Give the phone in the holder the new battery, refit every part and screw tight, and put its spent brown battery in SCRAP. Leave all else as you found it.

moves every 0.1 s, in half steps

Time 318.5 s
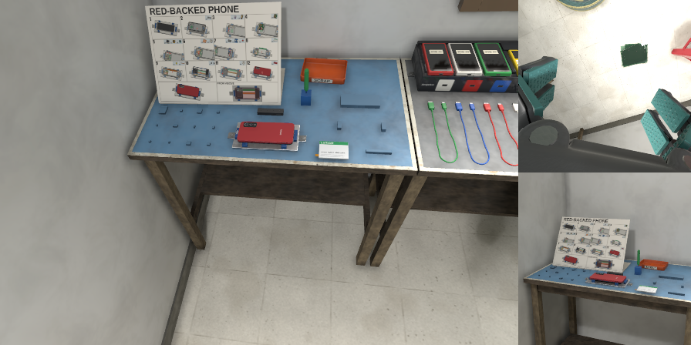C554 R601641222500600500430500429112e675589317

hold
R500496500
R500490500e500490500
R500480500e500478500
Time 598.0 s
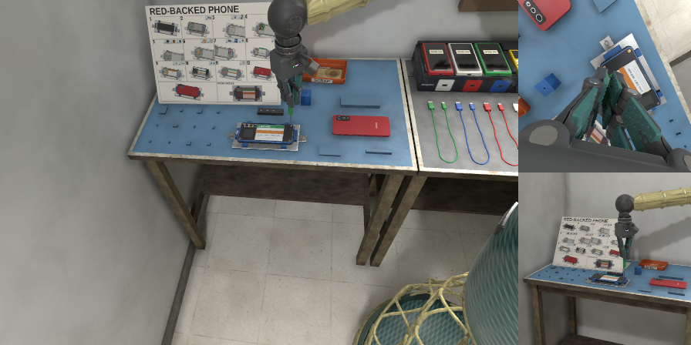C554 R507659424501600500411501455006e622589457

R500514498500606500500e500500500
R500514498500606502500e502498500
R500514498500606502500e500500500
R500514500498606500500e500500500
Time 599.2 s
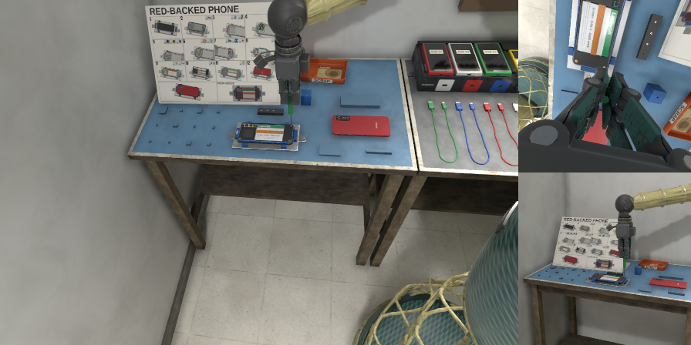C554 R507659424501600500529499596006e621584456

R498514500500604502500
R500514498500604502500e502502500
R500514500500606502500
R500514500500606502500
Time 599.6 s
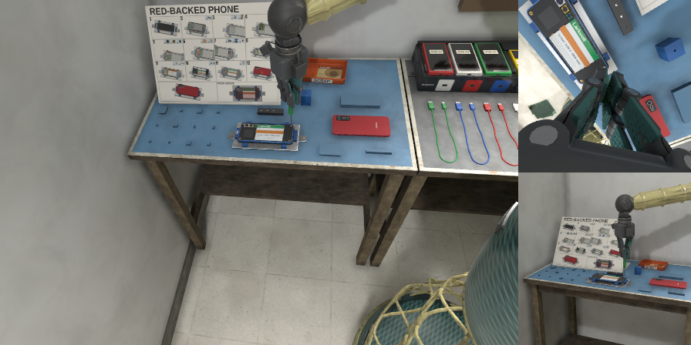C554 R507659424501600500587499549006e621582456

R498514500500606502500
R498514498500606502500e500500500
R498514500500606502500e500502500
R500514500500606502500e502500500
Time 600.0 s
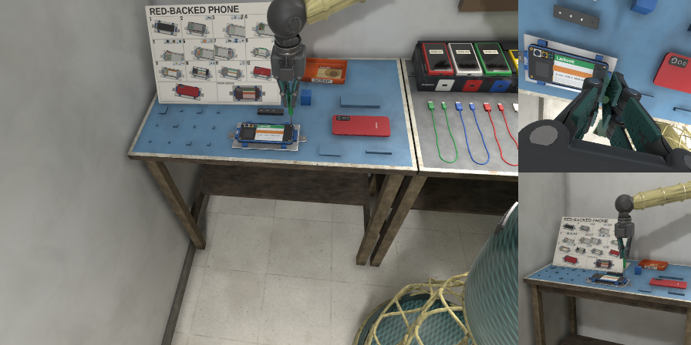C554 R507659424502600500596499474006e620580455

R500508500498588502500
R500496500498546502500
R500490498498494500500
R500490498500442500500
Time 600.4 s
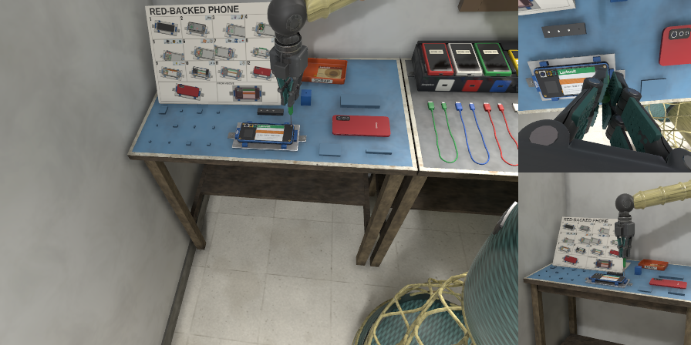C554 R507658424501600499590499456006e621579455

R500496498500410500500e500510502
R500500500500400500500
R500502502500398500500
R500500500500398500500e502512502
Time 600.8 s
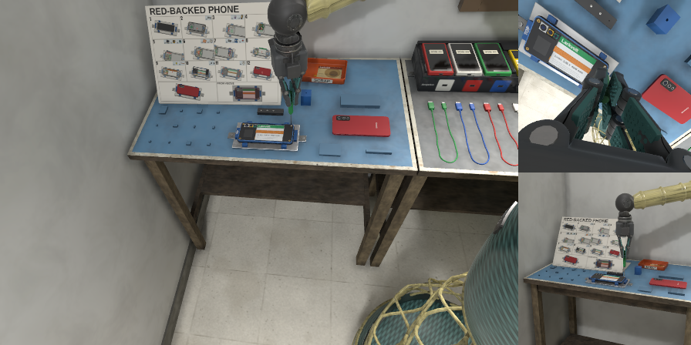C554 R507658424501600500596499528006e621580456

R500498498500398500500
R500498498500396500500
R500500500498396500500e500512502
R500500500498396500500
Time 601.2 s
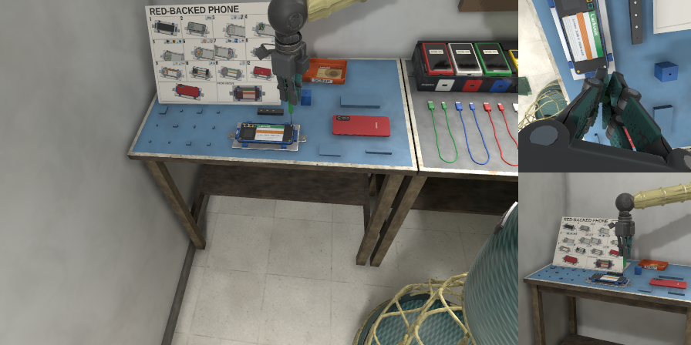C554 R507658424501600499549500587006e622582456

R500500500500398500500
R500500498500398500500e502512502
R500500498500396500500
R500500500500396500500
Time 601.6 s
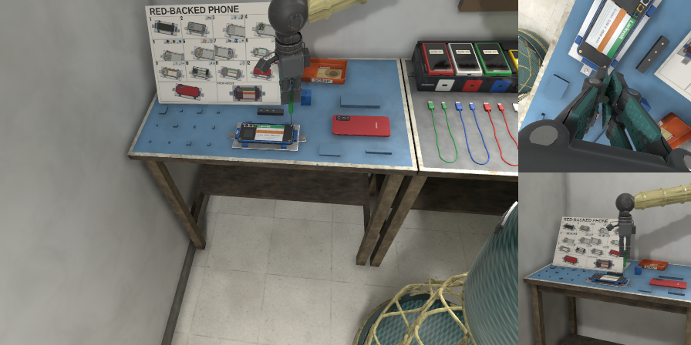C554 R507658424500600500475500597006e622585457

R500500500500398500500e502512502
R500500498500398500500
R498500498498396500500
R498498500500396500500
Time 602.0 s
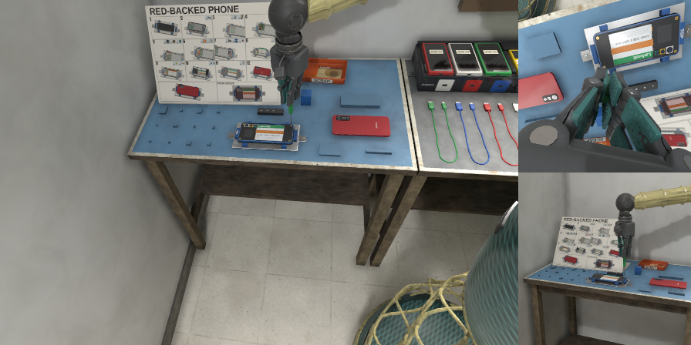C554 R507658424500600499415501553006e622586457

R500498500500398500500e498508500
R500496498500398500500
R500494498500396500500e498506500
R500490500500396500500
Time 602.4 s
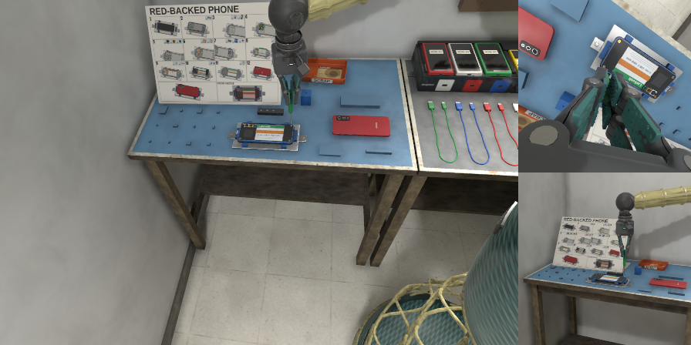C554 R507657424500600500402500479006e623587457

R500492500500398498500e498504500
R500492500500416498500e496506500
R500496498500456500500
hold
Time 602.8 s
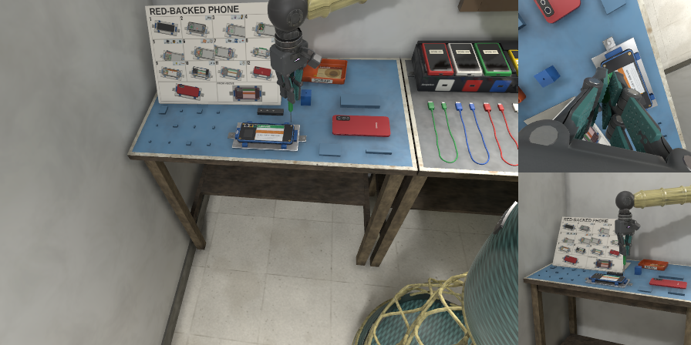C554 R507656424501600500423500437006e622588457

hold
R500500500500500500500
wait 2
R498510498
R498522498
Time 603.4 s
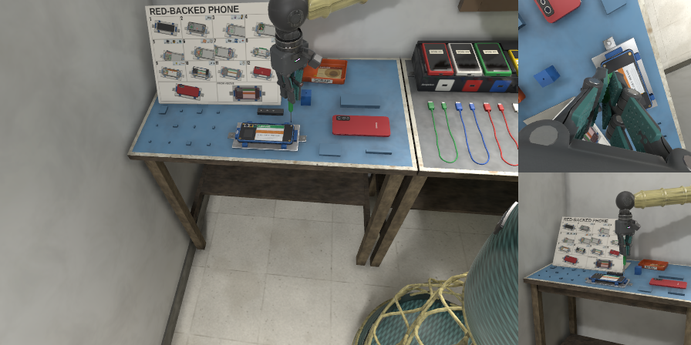C554 R507656424501600500423500436006e622589457

R498526500
R500522500500506500500
R500514500500542500500
R500514500500580500500e498504500
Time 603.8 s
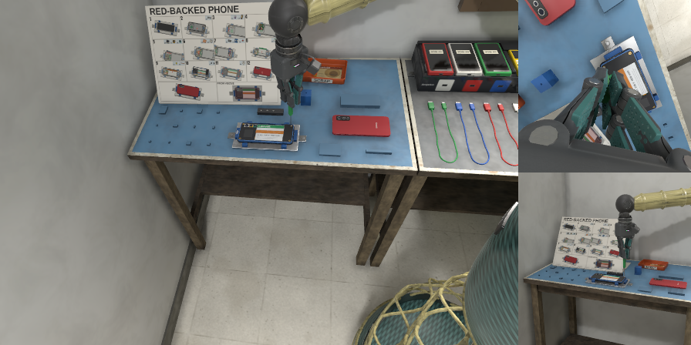C554 R507659424500600500420500440006e622589457

R500514500500600500500e498506500
R500514500500604500500e498506500
R500514500500604500500
R500514500500602500500
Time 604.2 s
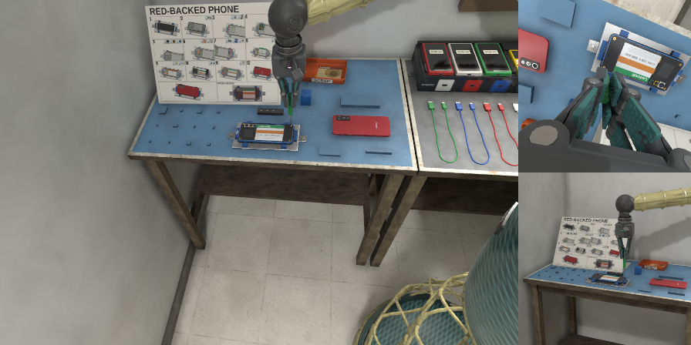C554 R507659424500600500402500517006e622589457

R500514500500604500500
R500514500500604500500e500500500
R500514500500604500500e498504500
R500514498498604500500e498504500
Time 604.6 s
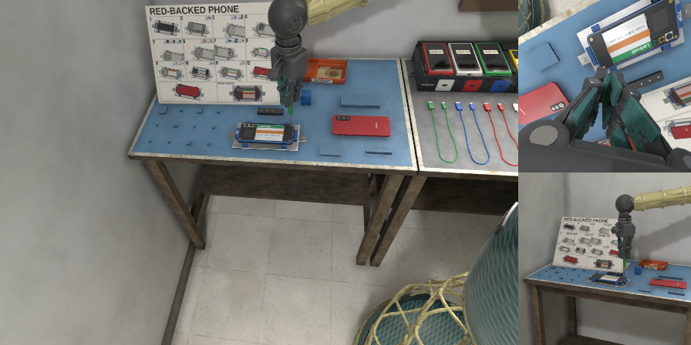C554 R507659424501600500441500580006e622587457

R500514498498602500500e500500500
R500514498500602500500
R500514498500604500500e500500500
R500514498500604500500e500502500
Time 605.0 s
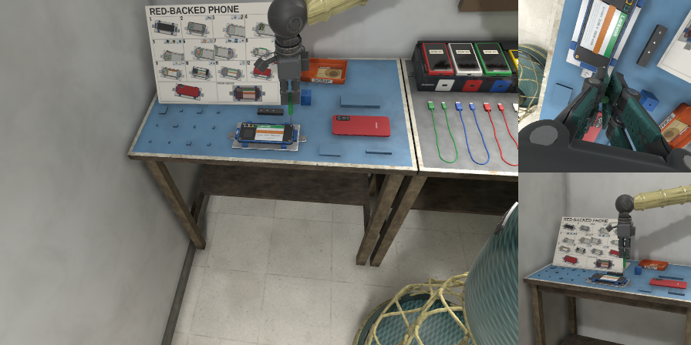C554 R507659424501600501512499599006e621585456

R500514500498604502500e500500500
R500514500498604502500e500500500
R500514498500604502500e500500500
R500514498500604500500
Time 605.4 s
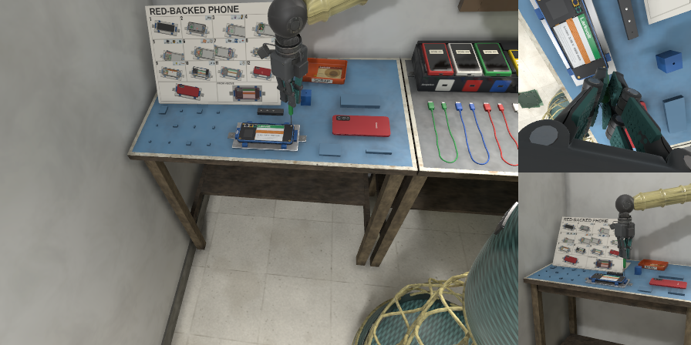C554 R507659424501600501577499564006e621584456

R498514500498604502500
R498514500498604502500e500502500
R498514498500604502500e498502500
R500514498500604502500e500500500
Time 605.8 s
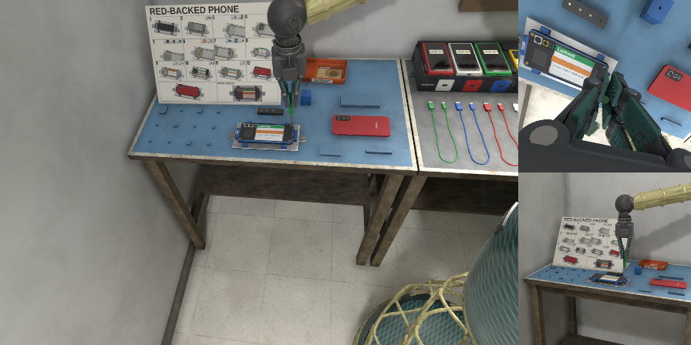C554 R507659424502600501600499493006e621582456

R500512500500596502500e502498500
R500502500498562502500
R498492500498516502500
R500490500498462500500
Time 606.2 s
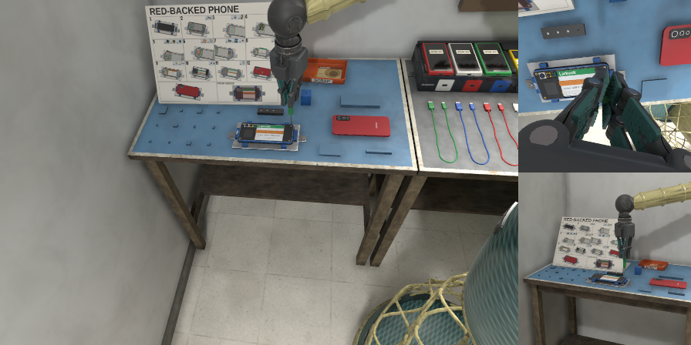C554 R507659424501600500587499451006e621581456

R500490498500420500500
R500492498500400500500e502510502
R500492500500396500500e502510502
R500492500500396500500e504510502
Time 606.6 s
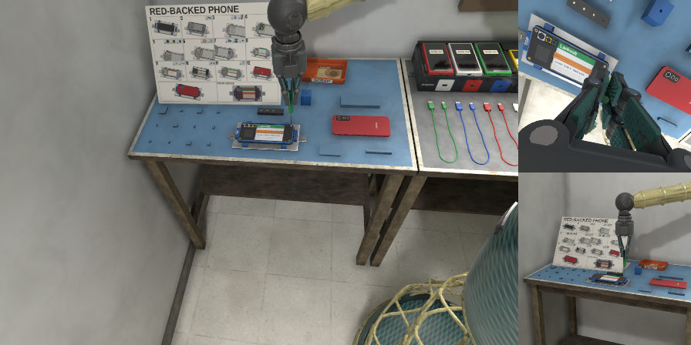C554 R507657424501600500599499516006e622582456

R500492498500398500500
R500494498500426500500
R500498500500468500500
R500500500
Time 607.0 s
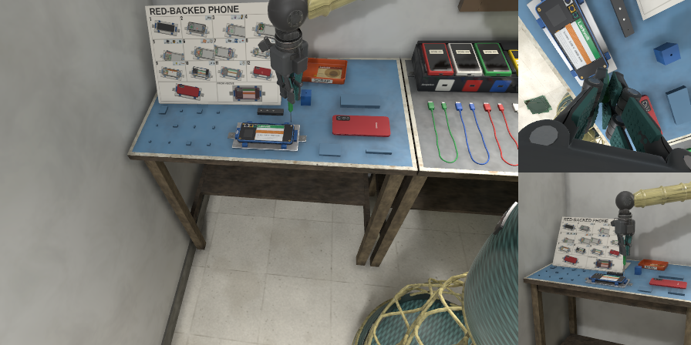C554 R507656424500600500577500563006e622583456

hold
hold
R500506498
R500516500
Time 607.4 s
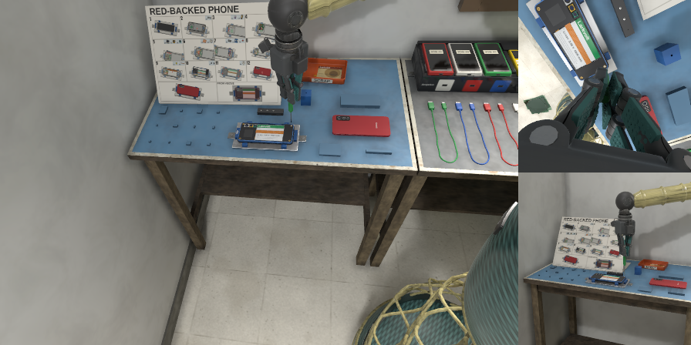C554 R507657424501600500577499563006e622583456

R500518500
hold
hold
hold
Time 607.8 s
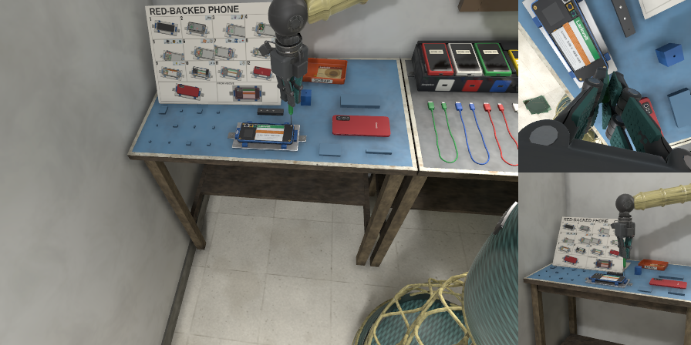C554 R507659424501600500578499563006e622584456

R498500498
R498502498
R498508498
R500512498
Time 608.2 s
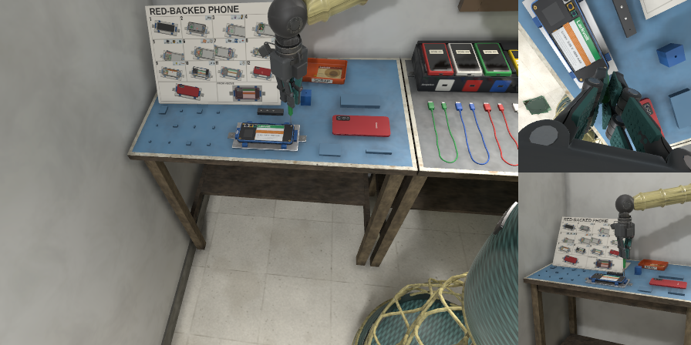C554 R507659424501600500578499563006e621584456

R500510500
hold
hold
R500514500
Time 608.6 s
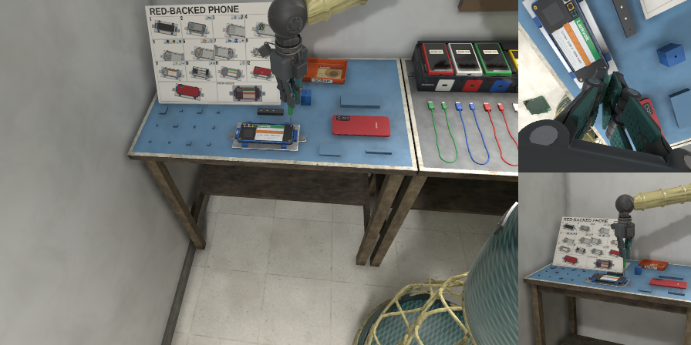C554 R507659424501600500578499563006e621584456

R500516500500506500500
R500518500500542500500
R500518500498580500500e502508502
R500518500498600500500e502508502
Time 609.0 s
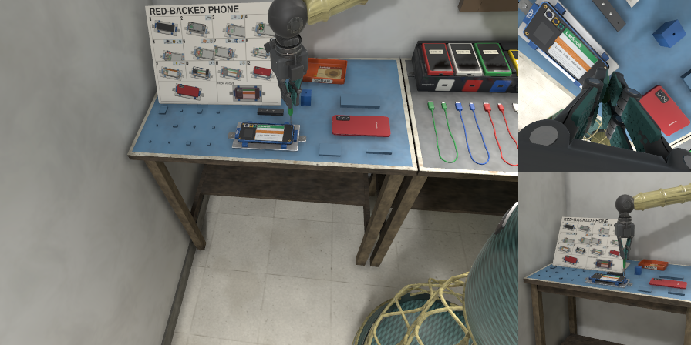C554 R507659424500600500596500529006e621584456

R500518500500602500500e498502500
R500518500500604500500e496498498
R500518500498604500500e500502500
R500508500498586500500
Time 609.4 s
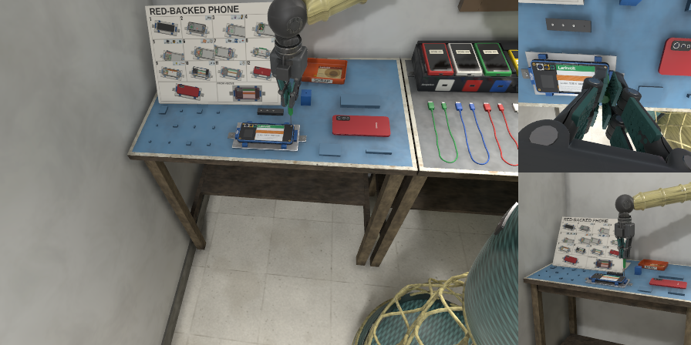C554 R507659424501600500590499456006e621582456

R500488500498544500500
R500476498
R500478498
hold
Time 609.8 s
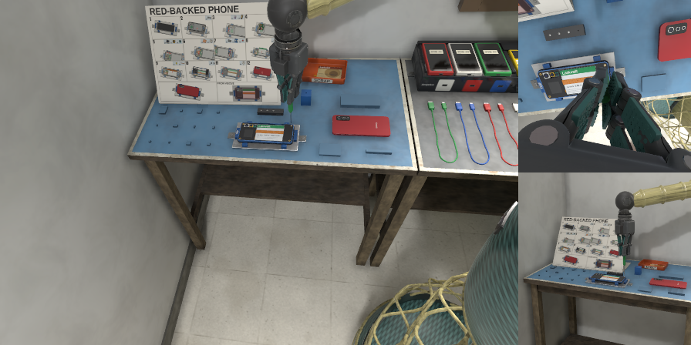C554 R507656424501600499584499446006e621580456

R500500500
hold
hold
R500498500500458500500
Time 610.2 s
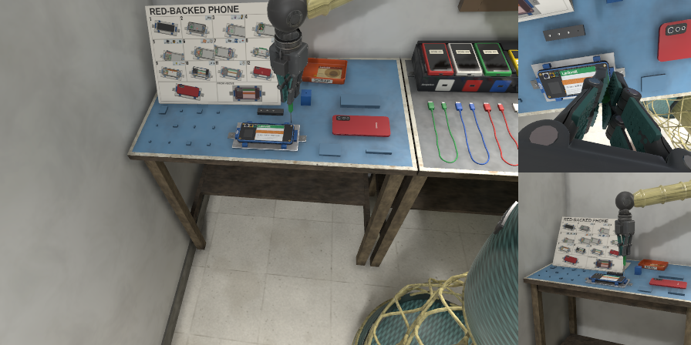C554 R507656424501600499584499446006e622580456

R500498500500414500500e502512502
R500500500500396500500
R500500500500394500500
R498498498500394500500e502510502
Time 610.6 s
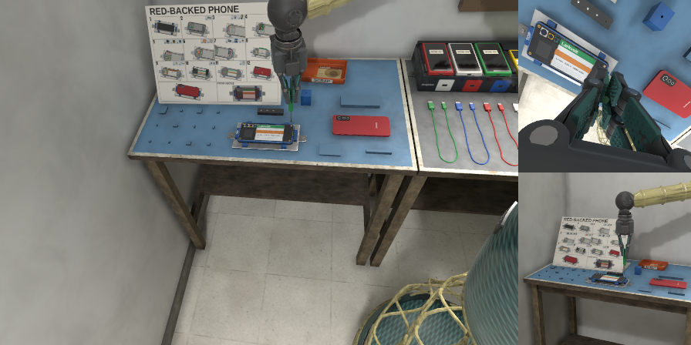C554 R507656424501600500597499523006e622582456

R498500498500396500500
R500502498500426500500
R500500500500466500500
hold
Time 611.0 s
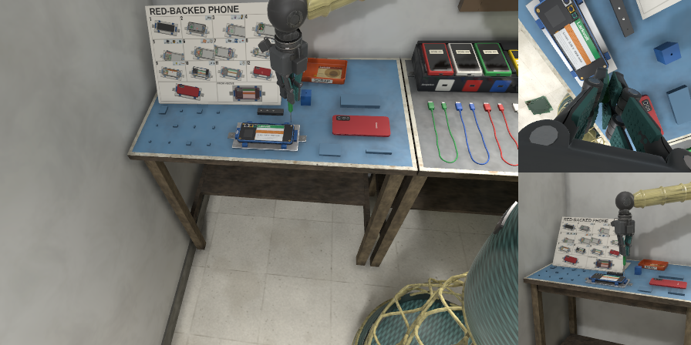C554 R507656424501600500578499562006e622583456

hold
hold
hold
R500510500
R500518500
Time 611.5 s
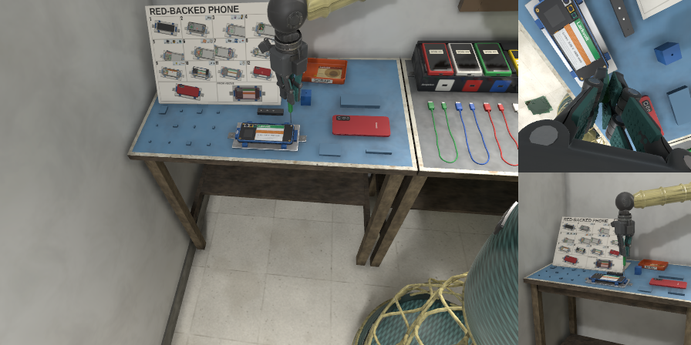C554 R507657424501600500579499562006e622583456

R500516500
hold
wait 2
R500500498
hold
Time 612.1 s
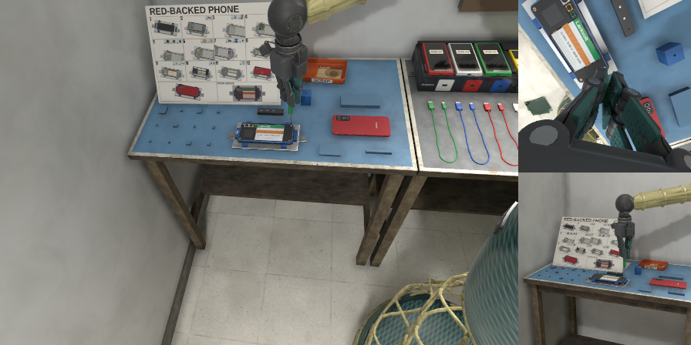C554 R507659424501600500579499562006e622584456

R500508498
R500512498
R500512498
hold
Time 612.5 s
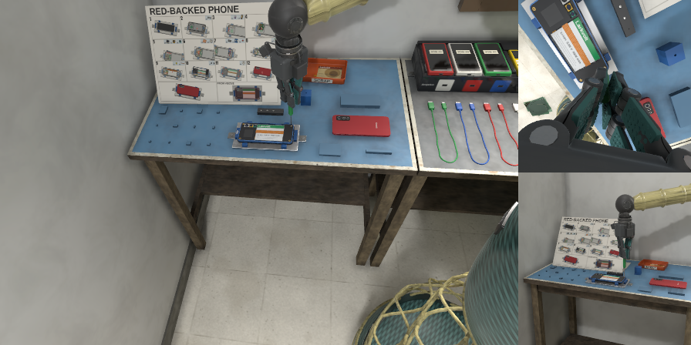C554 R507659424501600501579499562006e621584456

hold
R500514500
R500516500498506500500
R500518500498542500500e502514502
R500518500500580500500e498506500
R500518498500598500500e498502500
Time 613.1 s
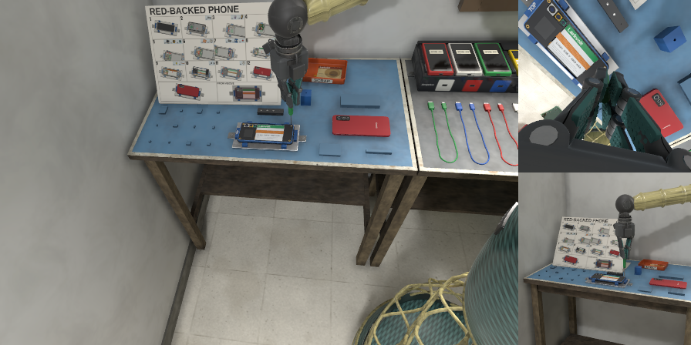C554 R507659424501600500593499536006e621584456

R500518500500602500500e498502500
R500518500500604500500e498500500
R500518500498604500500e500500500
R500508500500584500500e502498500
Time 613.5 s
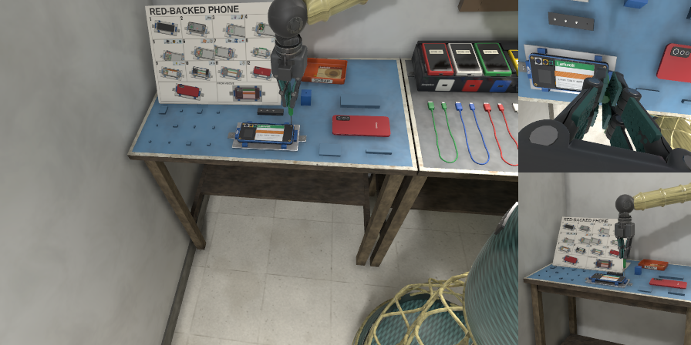C554 R507659424501600500593499463006e621583456

R500488500500544500500e500488498
R500476500e502486498
R500478498
hold
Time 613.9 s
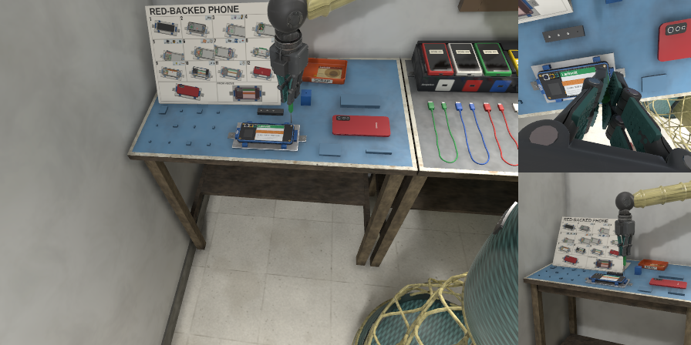C554 R507656424501600500584499446006e622581456

hold
R498500500
hold
R500498500500498500500
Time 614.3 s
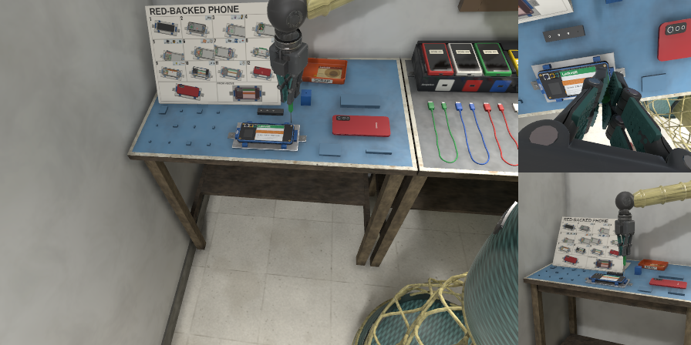C554 R507656424501600500584499446006e622581456

R495500506500478500500
R491502515500454500500
R484502523500430500500
R482502526500414500500e494518501
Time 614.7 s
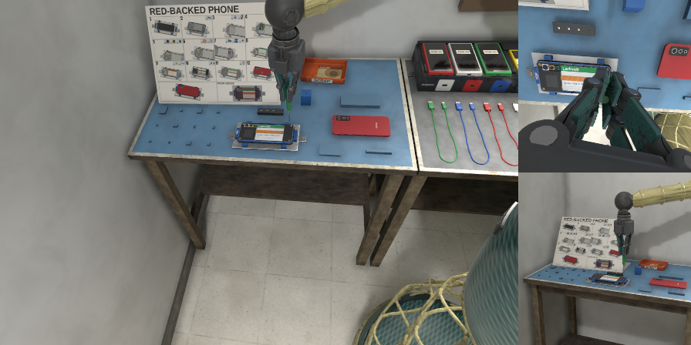C554 R505656427501600500597499474006e621581456

R481502528500406500500
R481504528500406500500
R481502528500406500500
R482502526500406500500e490514499
